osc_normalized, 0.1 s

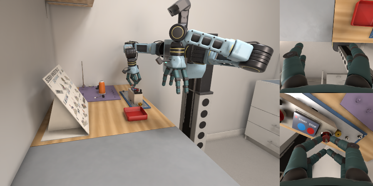R 313 -151 112, -15 -9 -98, 49 -87 0, 16, tips 18 -16 130, 19 15 130, -19 7 127, -19 -7 127. L 285 360 219, 0 0 -100, 0 -100 0, 112, tips 19 66 131, 19 -66 131, -19 -66 131, -19 66 131. Base. Camera 658 1001 406, -30 -91 -29, -95 31 2

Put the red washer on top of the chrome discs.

[0.000, 0.000, -0.005, 0.000, 0.000, 0.000, 0.99, 0.000, 0.000, 0.000, 0.000, 0.000, 0.000, 0.000, 0.000, 0.000, 0.000, 0.000, 0.000, 0.000, 0.000, 0.000, 0.000, 0.000, 0.000, -1.00, 0.000, 0.000, 0.000, 0.000, 0.000, 0.000, 0.000, 0.000, 0.000, 0.000, 0.000, 0.000, 0.000, 0.000, 0.000]
